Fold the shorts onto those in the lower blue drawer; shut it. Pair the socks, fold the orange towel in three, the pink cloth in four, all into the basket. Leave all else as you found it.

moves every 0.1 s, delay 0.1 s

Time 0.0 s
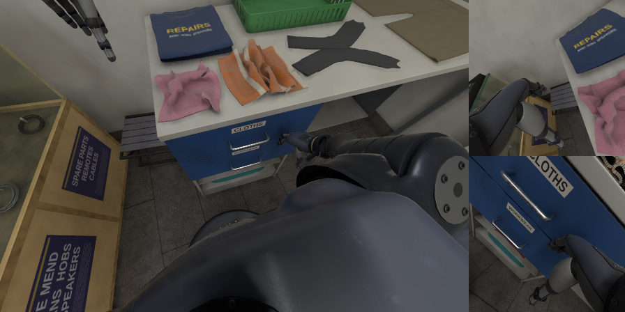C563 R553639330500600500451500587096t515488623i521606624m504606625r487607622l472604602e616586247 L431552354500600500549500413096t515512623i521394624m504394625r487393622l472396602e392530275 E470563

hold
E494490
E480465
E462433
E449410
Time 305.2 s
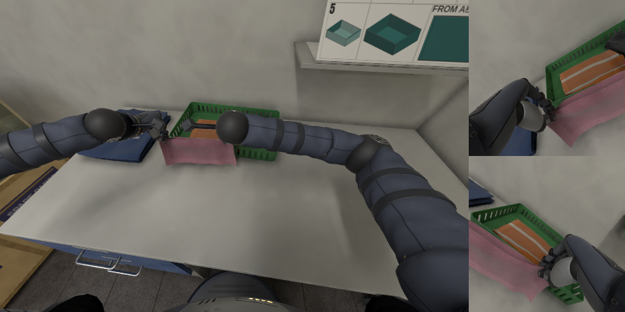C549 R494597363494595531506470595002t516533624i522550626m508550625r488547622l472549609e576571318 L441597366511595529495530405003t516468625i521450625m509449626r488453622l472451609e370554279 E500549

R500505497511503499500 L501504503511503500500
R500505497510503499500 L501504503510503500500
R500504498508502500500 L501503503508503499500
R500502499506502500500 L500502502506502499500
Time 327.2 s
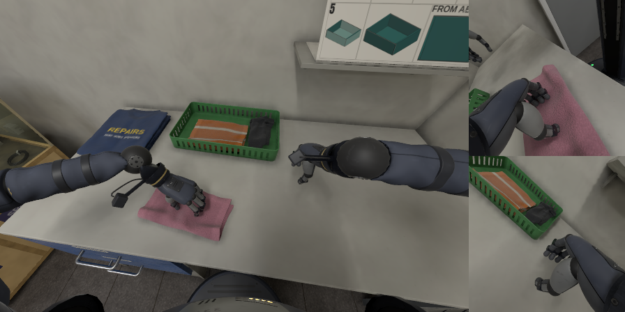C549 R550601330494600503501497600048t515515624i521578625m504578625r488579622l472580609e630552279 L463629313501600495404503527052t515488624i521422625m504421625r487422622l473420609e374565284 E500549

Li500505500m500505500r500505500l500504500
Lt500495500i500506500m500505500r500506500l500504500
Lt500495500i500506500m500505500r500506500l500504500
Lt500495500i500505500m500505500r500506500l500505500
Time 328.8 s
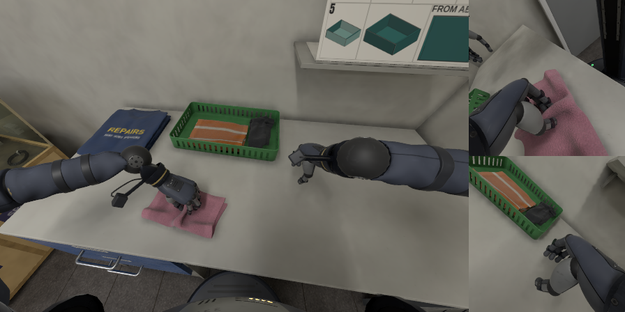C548 R550601330494600503501497600048t515515624i521578625m504578625r488579622l472580609e630552279 L463628313502600495404503527016t515475625i521445627m504443626r487450622l472446610e374565284 E500549

L500503500m500506500l501505500
Li500504499m500506500
L499503500m500507499
Lt501487498i499506498m500503498
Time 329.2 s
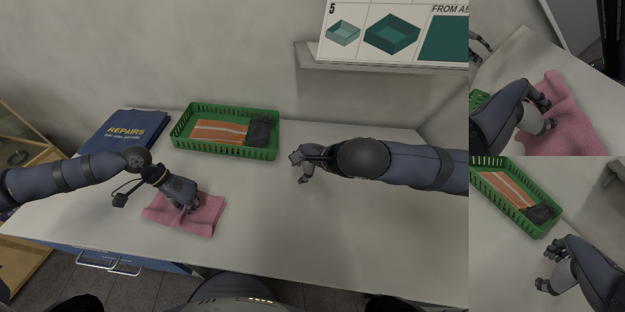C548 R550601330494600503501497600048t515515624i521578625m504578625r488579622l472580609e630552279 L463628313502600495404503527014t515477625i521449626m504448626r487452622l473451610e374565284 E500549

Lt503472492i498514494m501506496
L499504500t505459484i498521490m501509494
Lt505457481i499524488m501510495
hold
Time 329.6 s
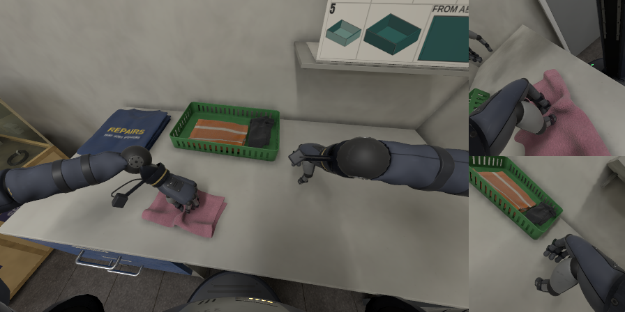C549 R550601330495600503501497600048t515515624i521578625m504578625r488579622l472580609e630552279 L463629313502600495404503527004t517469624i520450626m504450624r487452622l473451610e375565284 E500549

L500503499m501510495
L500503499499500500500t503460481i498524488m501511495
R500500500
hold
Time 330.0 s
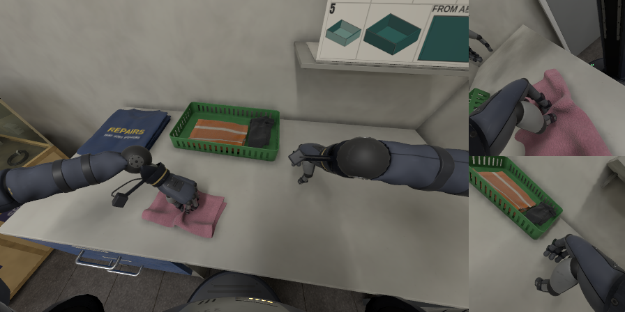C549 R550601330494600503501497600048t515515624i521578625m504578625r488579622l472580609e630552279 L463629313502600495404503527004t517469624i521451625m508451625r487452622l473451610e375565284 E500549

Lt503460481
L500504498
hold
hold
L500503498
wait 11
L500497499
L500492499
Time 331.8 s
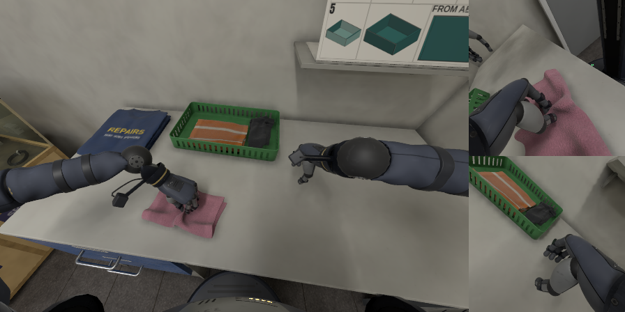C549 R550601330494600503501497600048t515515624i521578625m504578625r488579622l472580609e630552279 L463628313501600495404503527004t518469624i521451625m508451625r487452622l473451610e375565284 E500549

L500486499
L500480500
L500476501
L500474502
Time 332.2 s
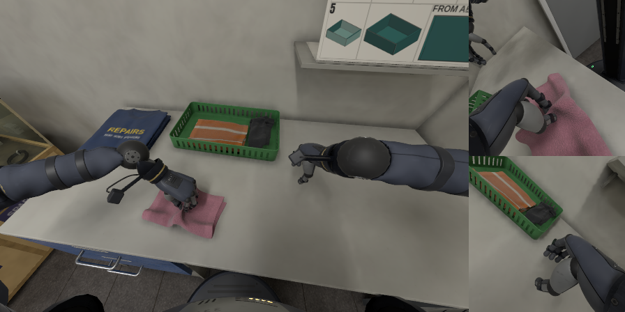C549 R550601330495600503501497600048t515515624i521578625m504578625r488579622l472580609e630552279 L463620313502600495404503527003t518469624i521451625m508451625r487452622l473451610e374562284 E500549

L500474504500498500500
L501474506500496500500
L501475507500495500500
L501476509500494500500m497511494
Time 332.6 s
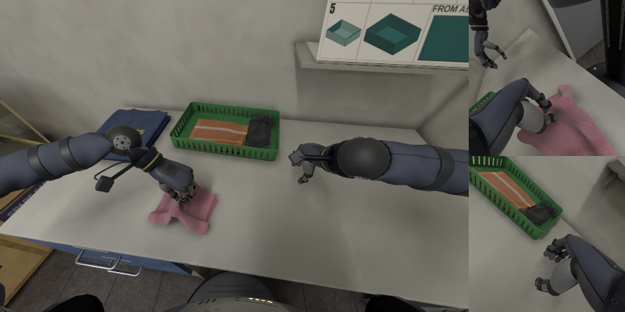C549 R550601330495600503501497600048t515515624i521578625m504578625r488579622l472580609e630552279 L463608315502600495402503522003t517469624i521451625m508451625r487452622l473451610e373559284 E500549

L502477511500492499500e501490502
L502477512500491499500e501489502
L502478514500490500500e500490502
L502479515501489500500m500512494
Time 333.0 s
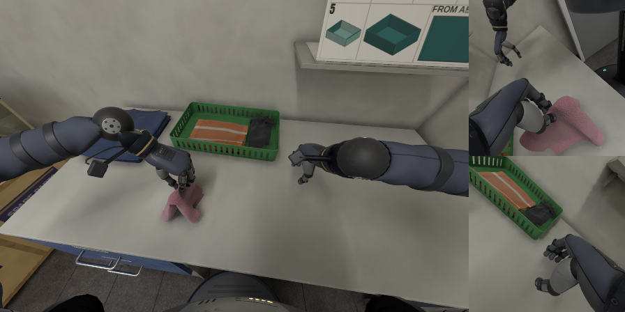C549 R550601330495600503501497600048t515515624i521578625m504578625r488579622l472580609e630552279 L464600320503600495401504511003t517469624i521451625m505451625r487452622l473451610e373554285 E500549

L503481516501489499500t504460481
L503482517501488499500
L502483518501488499500
L502485517501488499500
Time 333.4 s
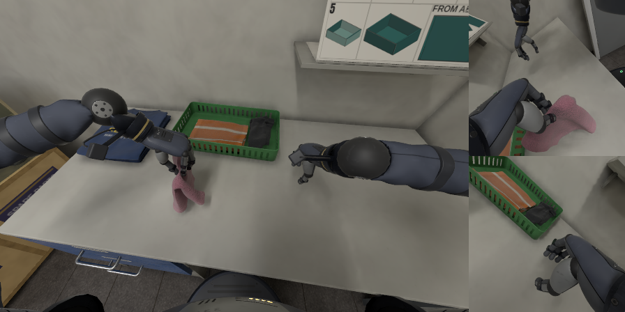C549 R550601330495600503501497600048t515515624i521578625m504578625r488579622l472580609e630552279 L466590328505600497401505491003t516469624i521451625m504451626r487452622l473451610e374551286 E500549

L503487516501488499500
L503488516501488499500m501513493
L502489517502488499500
L502490516502488499500t505459480
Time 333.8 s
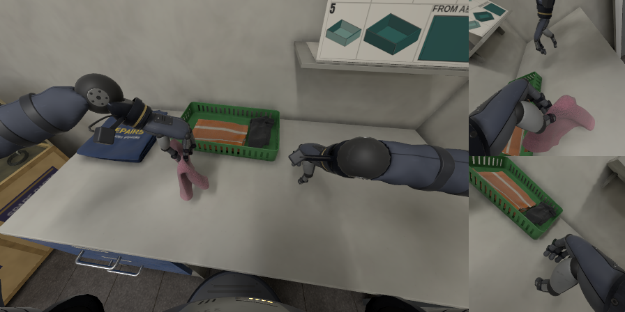C549 R550601330495600503501497600048t515515624i521578625m504578625r488579622l472580609e630552279 L467584336507600500404507473003t515469624i521451625m504450626r487452622l473451610e375549287 E500549

L502492516501488499500
L502494516501488499500
L502496515501488499500
L502498513501489499500e501495502
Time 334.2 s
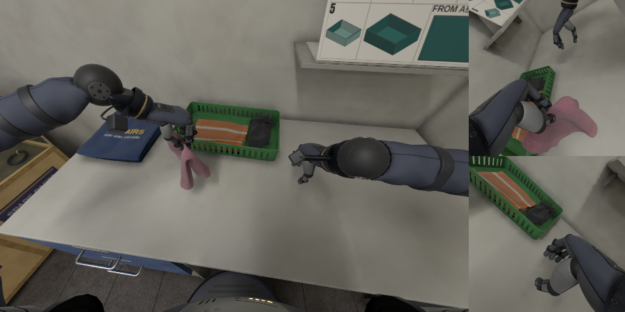C549 R550601330495600503501497600048t515515624i521578625m504578625r488579622l472580609e630552279 L468582343508600503411509456003t515469624i521451625m504450626r487452622l473451610e376548289 E500549

L502499510501492499500e502494502
L502499507501494499500
L501499504
L500499501501499500500
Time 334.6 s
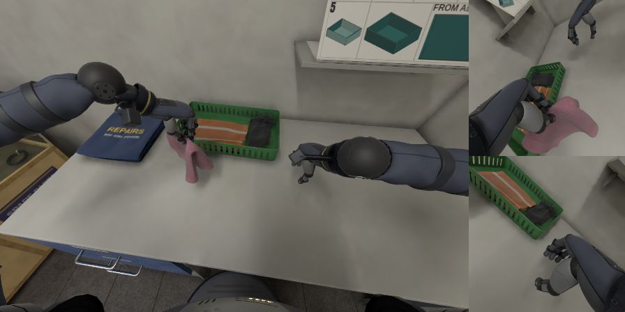C549 R550600330494600503501497600048t515515624i521578625m504578625r488579622l472580609e630552279 L469581347509599505415510448003t515469624i521451625m504450626r487452622l473451610e377546290 E500549

hold
hold
hold
hold
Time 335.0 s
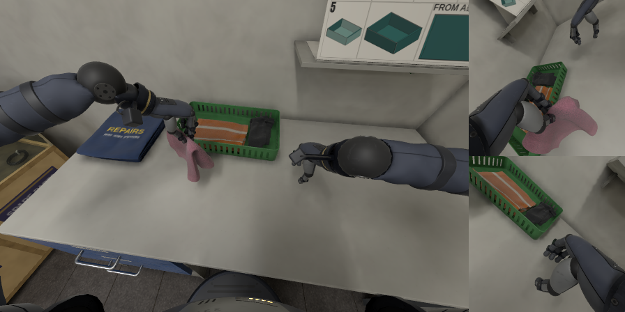C549 R550600330495600503501497600048t515515624i521578625m504578625r488579622l472580609e630552279 L469581347509599505415511448003t515469624i521451625m504450626r487452622l473451610e377546290 E500549

hold
hold
hold
hold
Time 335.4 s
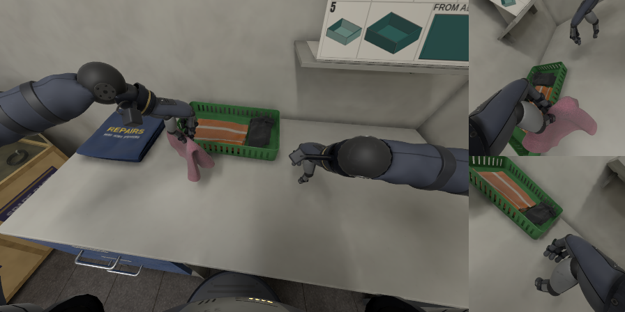C549 R550600330495600503501497600048t515515624i521578625m504578625r488579622l472580609e630552279 L469581347509599505415511448003t515469624i521451625m504450626r487452622l473451610e377546290 E500549

hold
hold
hold
hold
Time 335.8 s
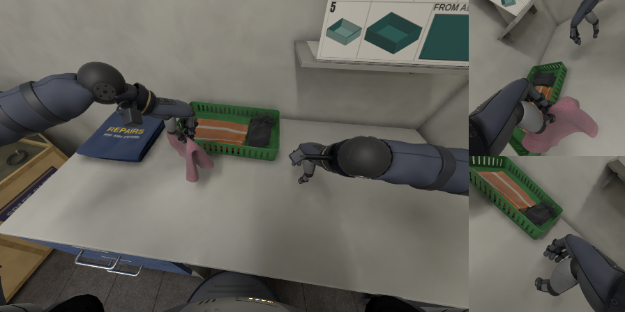C549 R550600330494600503501497600048t515515624i521578625m504578625r488579622l472580609e630552279 L469581347509599505415511448003t515469624i521451625m504450626r487452622l473451610e377546290 E500549

hold
hold
hold
hold
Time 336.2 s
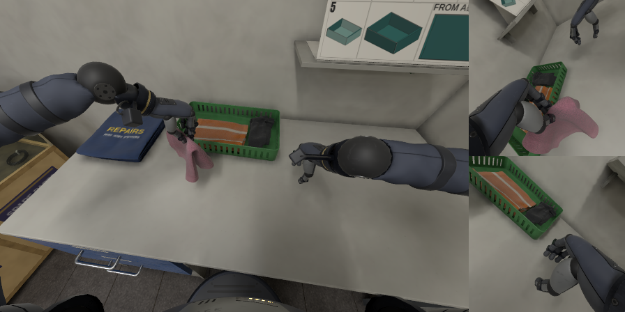C549 R550600330494600503501497600048t515515624i521578625m504578625r488579622l472580609e630552279 L469581347509599505415511448003t515469624i521451625m504450626r487452622l473451610e377546290 E500549

hold
hold
hold
hold
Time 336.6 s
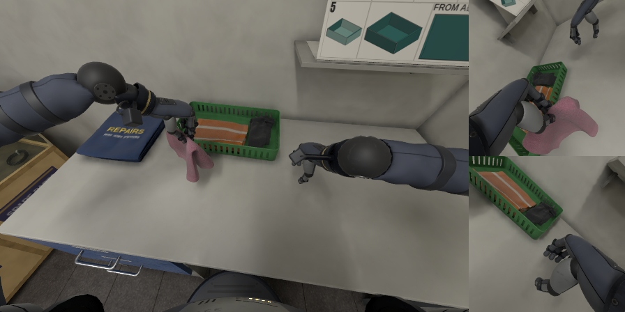C549 R550600330494600503501497600048t515515624i521578625m504578625r488579622l472580609e630552279 L469581347509599505415511448003t514469624i521451625m504450626r487452622l473451610e377546290 E500549

hold
hold
hold
hold
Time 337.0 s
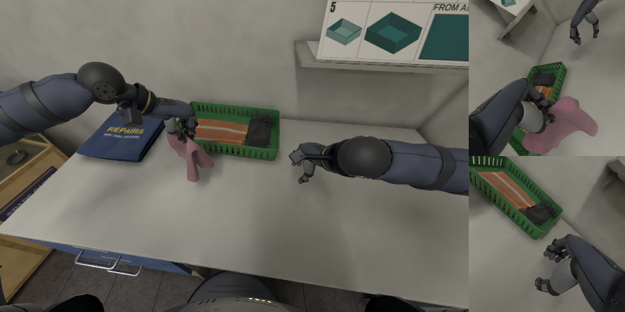C549 R550600330495600503501497600048t515515624i521578625m504578625r488579622l472580609e630552279 L469581347509599505415511448003t514469624i521451625m504450626r487452622l473451610e377546290 E500549

hold
hold
L501498504500498499500
L502497509501495499500
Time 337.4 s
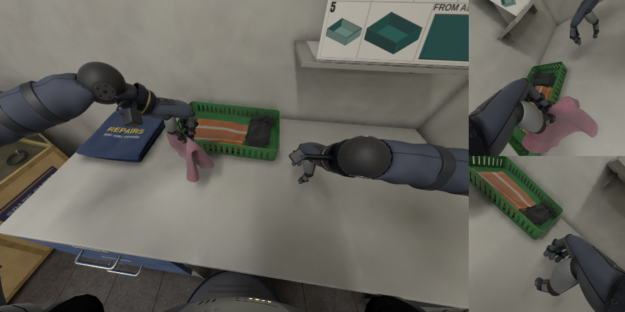C549 R550600330495600503501497600048t515515624i521578625m504578625r488579622l472580609e630552279 L469580347510599505416511447003t514469624i521451625m504450626r487452622l473451610e377546290 E500549

L503495514501492498500
L504494517502491497500
L505494520503490497500
L505495522503489497500
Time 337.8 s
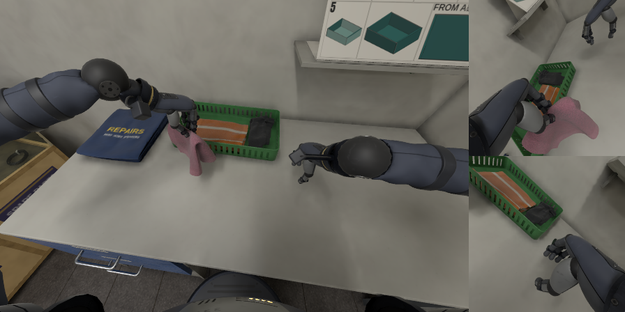C549 R550600330495600503501497600048t515515624i521578625m504578625r488579622l472580609e630552279 L470578354512599509423515438003t514468624i521451625m504450626r487451622l473451610e379545293 E500549

L505496524503488497500
L505497525504488497500
L506497526505489497500
L506498527505489497500
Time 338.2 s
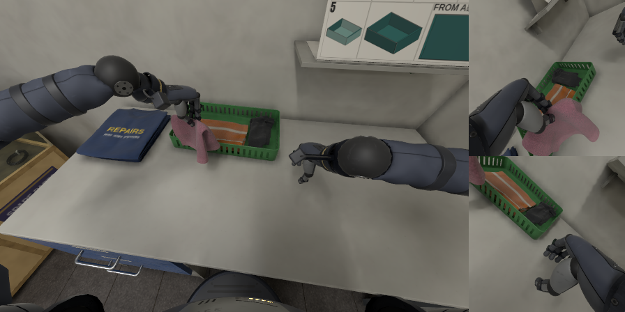C549 R550600330495600503501497600048t515515624i521578625m504578625r488579622l472580609e630552279 L473577365514598516436522426003t514468624i521451625m504450626r487451622l473451610e383545297 E500549

L507499527504489497500
L507499527505490497500e511501512
L506499528505490497500e512501512
L506500527505491497500t507460481e513502512
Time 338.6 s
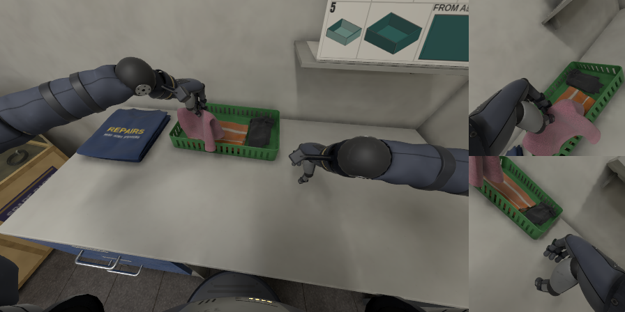C549 R550601330495600503501497600048t515515624i521578625m504578625r488579622l472580609e630552279 L476577377516596525449530419003t513468624i521451625m504449627r487451623l473451610e389547303 E500549

L507501527506491497500
L507501528506491497500
L506503527506492498500r501502499
L506504527506492498500
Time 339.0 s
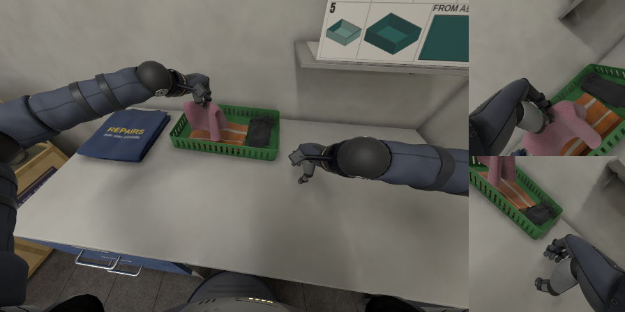C549 R550601330495600503501497600048t515515624i521578625m504578625r488579622l472580609e630552279 L479577392516592536463539416003t512468624i521451625m504449627r487451623l473451610e396549309 E500549

L506505527506492498500
L507506527506492498500
L507507526506493498500
L506508526507493498500e519512510
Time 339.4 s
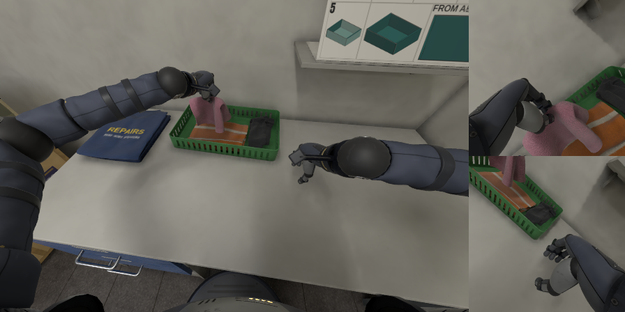C549 R550601330495600503501497600048t515515624i521578625m504578625r488579622l472580609e630552279 L482580403514589544473546416003t512468624i521450625m504449627r487451623l473451610e404554314 E500549

L506509526507494498500e519512509
L506510526506496499500e520511509
L506513525506496499500
L505514523506497499500
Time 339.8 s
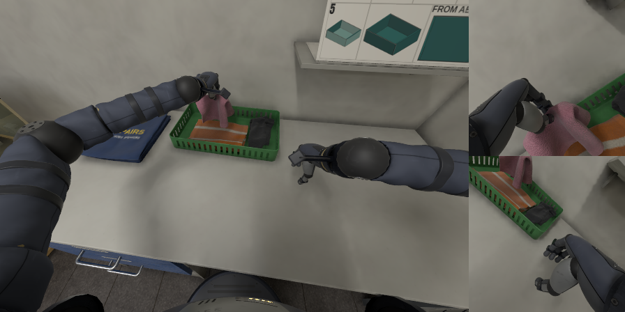C549 R550601330495600503501497600048t515515624i521578625m504578625r488579622l472580609e630552279 L485585416512583554482555419003t512468624i521450625m504449627r487450623l473451610e413560318 E500549

L504516521505498499500
L504515518504498499500
L503513513503498499500
L502510509503499499500
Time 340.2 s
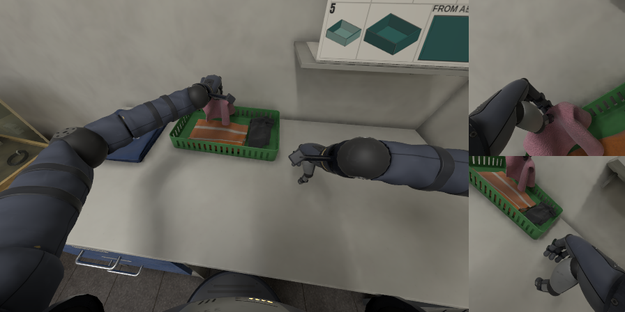C549 R550601330495600503501497600048t515515624i521578625m504578625r488579622l472580609e630552279 L487592424512580559485560422003t512467624i521450625m504449627r487450623l473451610e420566320 E500549

L500505505
hold
hold
hold
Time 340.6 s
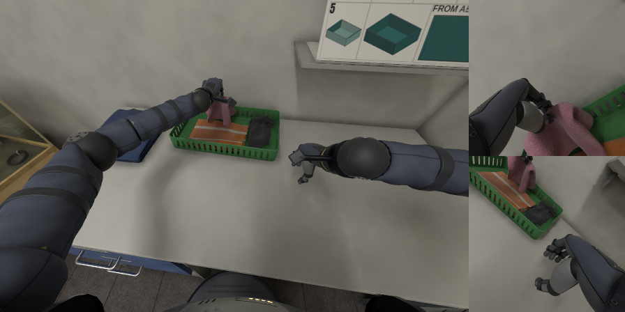C549 R550601330495600503501497600048t515515624i521578625m504578625r488579622l472580609e630552279 L487593426512579560485561422003t512467624i521450626m504448627r487450623l473451610e422568320 E500549

hold
hold
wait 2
L501500502
L502500505
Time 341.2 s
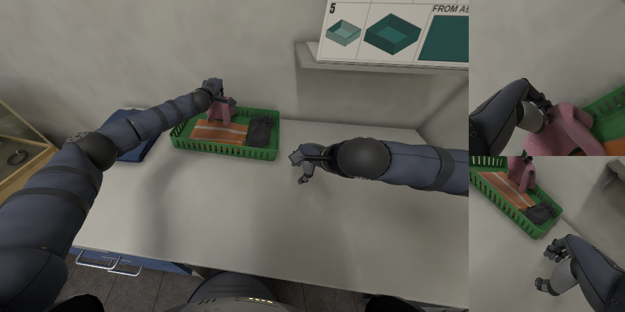C549 R550601330495600503501497600048t515515624i521578625m504578625r488579622l472580609e630552279 L487593426512579560485561422003t512467624i521450626m504448627r487450623l473451610e422568320 E500549

L503500508501500500500
L503500509502500500500
L503503506503499500500
L501506501504499500500
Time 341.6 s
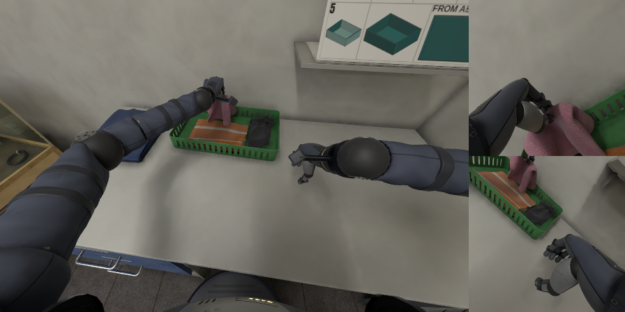C549 R550601330494600503501497600048t515515624i521578625m504578625r488579622l472580609e630552279 L489594430512577562485563424003t512467624i521450626m504448627r487450623l473451610e426569320 E500549

L499508496503500499500
L499508491502500499500e492507496
L498506489502500500500
L498505488
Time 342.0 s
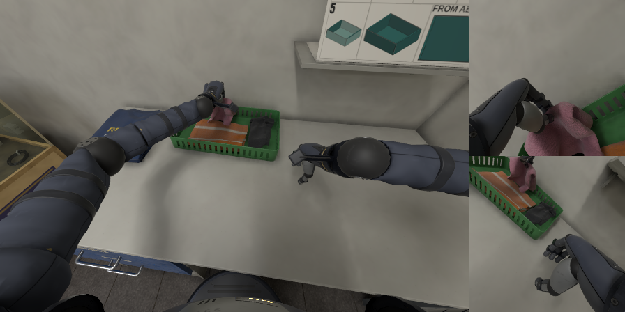C549 R550601330494600503501497600048t515515624i521578625m504578625r488579622l472580609e630552279 L488597426512575565486566426003t512467624i521450626m504448627r487450623l473451610e423572319 E500549

L498505488
L497504488
L498505488
L498506488
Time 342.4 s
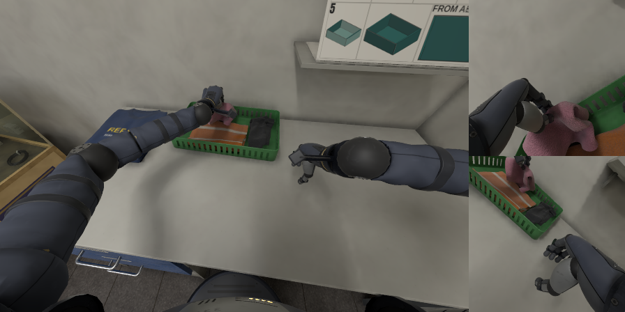C549 R550601330494600503501497600048t515515624i521578625m504578625r488579622l472580609e630552279 L487599421512575565486566426003t512467624i521450626m504448627r487450623l473451610e419575317 E500549

L498507488
L498507489
L498507490
L498507490499500500500
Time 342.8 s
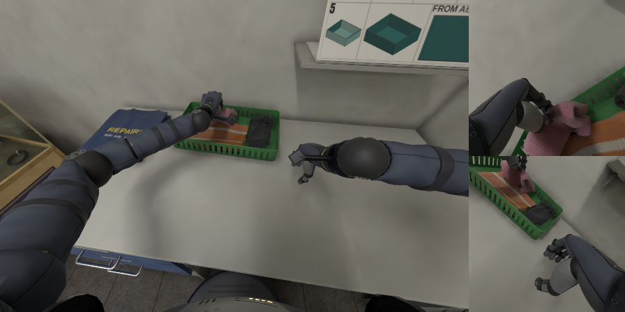C549 R550601330494600503501497600048t515515624i521578625m504578625r488579622l472580609e630552279 L486603416512575565486566426003t512467624i521450626m504448627r487450623l473451610e415578314 E500549

L498508490498500500500
L498507492
L499506494499500500500
L499504495499500500500
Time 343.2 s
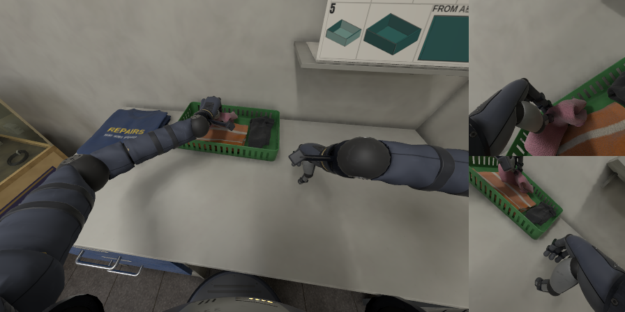C549 R550601330494600503501497600048t515515624i521578625m504578625r488579622l472580609e630552279 L486605412512576563486564425003t512467624i521450626m504448627r487450623l473451610e413579313 E500549

hold
hold
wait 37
L500502498499500500500e499496501
L500504496
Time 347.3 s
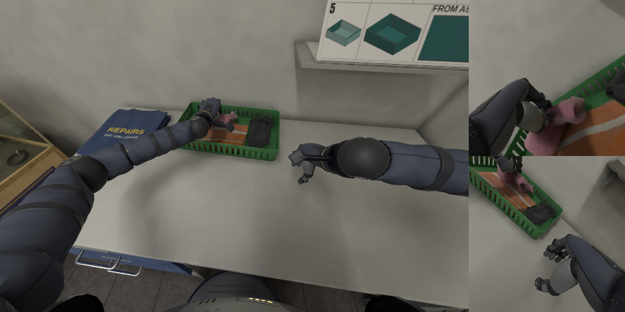C549 R550601330495600503501497600048t515515624i521578625m504578625r488579622l472580609e630552279 L485606412512577563486564424003t512467624i521450626m504448627r487450623l473451610e412579313 E500549

L499505495498500500500
L499507494497500501500
L498508493497500501500
L498509492496500501500
